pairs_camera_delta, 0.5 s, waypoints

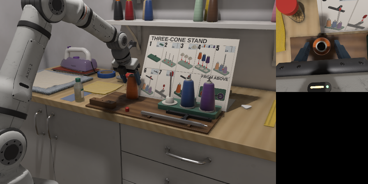R -28 -50 1237, 26 70 67, 87 14 -48, 63. Camera 421, -1 -95 -31

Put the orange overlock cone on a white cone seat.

position x=+0 y=-1 z=+0 rotation rx=+0.1 ry=+0.0 rz=+0.0 grip=-40
